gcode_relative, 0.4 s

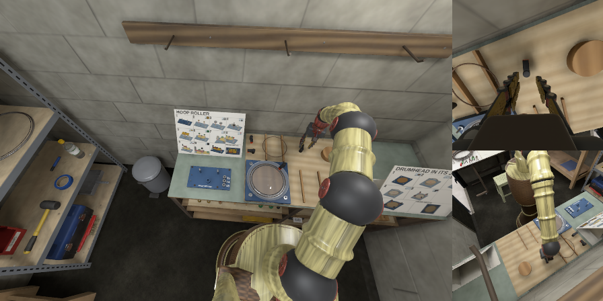R 726 -183 839, -1 0 -100, -20 -98 0, 40. Base. Camera 48 200 1811, 49 9 -87, 17 -98 0

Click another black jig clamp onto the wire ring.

G91 G1 X3.4 Y-2.6 Z-12.5 A0.0 B0.1 C0.5 S40.1
